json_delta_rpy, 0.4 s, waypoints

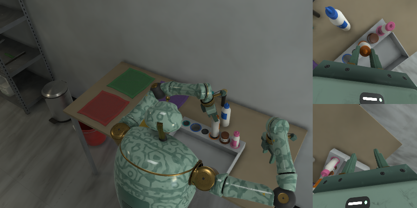R 419 -421 180, 0 0 -100, -67 -74 0, 52. L 500 -103 202, 22 -26 -94, -79 -61 -2, 29. Base. Camera -519 -545 1379, 56 45 -70, 57 -82 -8

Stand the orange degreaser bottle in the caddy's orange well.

{"right": {"position": {"x": -0.1, "y": 0.2, "z": 0.1}}, "left": {"position": {"x": -1.3, "y": 0.8, "z": -2.9}, "rotation": {"roll": -0.1, "pitch": 0.0, "yaw": 0.0}, "grip": 0.22}}
